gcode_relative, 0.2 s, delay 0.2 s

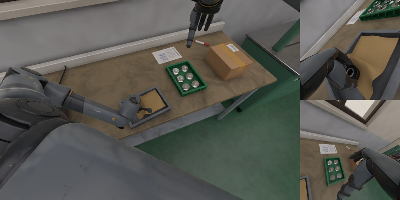R 584 65 1265, 0 0 -100, 100 0 0, 96, tips 17 -13 122, 29 106 123, 6 107 125, -18 107 121. L 415 246 852, 1 0 -100, -90 -44 -1, 41, tips 17 -15 124, 26 -71 125, 6 -72 125, -14 -66 121. Camera 112 28 1545, 47 21 -86, 41 -91 0

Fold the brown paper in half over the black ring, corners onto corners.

T2 G91 G1 X11.0 Y-8.4 Z6.9 A0.0 B0.0 C0.0 S26.1
